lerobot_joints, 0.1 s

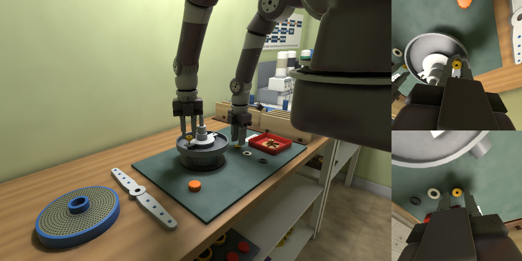R joints -3 60 30 73 0 17 -71, 473 -165 911, 0 0 -100, 96 -27 0, 36. L joints -15 52 28 67 0 33 157, 508 66 995, 0 0 -100, 62 79 0, 23. Torso joints 916. Base. Camera -6 497 1266, 69 -62 -36, -68 -74 -3
{"right_j1.pos": -3.3, "right_j2.pos": 60.3, "right_j3.pos": 29.7, "right_j4.pos": 72.9, "right_j5.pos": 0.0, "right_j6.pos": 16.8, "right_j7.pos": -71.1, "right_grip.pos": 38, "left_j1.pos": -15.4, "left_j2.pos": 52.2, "left_j3.pos": 28.1, "left_j4.pos": 67.2, "left_j5.pos": -0.1, "left_j6.pos": 32.5, "left_j7.pos": 157.2, "left_grip.pos": 25, "t1.pos": 916.5, "forward.pos": 0.0, "left.pos": 0.0, "turn_left.pos": 0.0}

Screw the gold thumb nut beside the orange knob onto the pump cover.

{"right_j1.pos": -3.3, "right_j2.pos": 60.3, "right_j3.pos": 29.6, "right_j4.pos": 72.8, "right_j5.pos": 0.0, "right_j6.pos": 16.8, "right_j7.pos": -71.1, "right_grip.pos": 38, "left_j1.pos": -15.4, "left_j2.pos": 52.5, "left_j3.pos": 28.1, "left_j4.pos": 66.9, "left_j5.pos": -0.1, "left_j6.pos": 32.4, "left_j7.pos": 157.3, "left_grip.pos": 14, "t1.pos": 916.5, "forward.pos": 0.1, "left.pos": 0.1, "turn_left.pos": 0.0}
